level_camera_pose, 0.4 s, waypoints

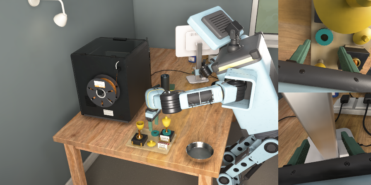R 421 1000 2218, -12 41 90, 99 0 14, 76. L 22 1009 1481, -1 100 1, -49 0 -87, 66. Base. Camera 1082, -3 46 89, 100 7 0
R605750804488541590599500514076 L506752620499600501451500413066 B500500500

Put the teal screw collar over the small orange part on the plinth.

R605750803487541590599500514076
